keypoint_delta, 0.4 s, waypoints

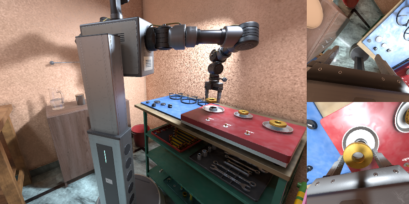R 398 285 933, 0 100 -1, 49 0 -87, 83. L -170 43 1422, 0 100 0, 93 0 -37, 110. Base. Camera 436, -1 30 95, 100 2 0

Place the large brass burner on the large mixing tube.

R512517493506501491497500508 L500501501 B500500500
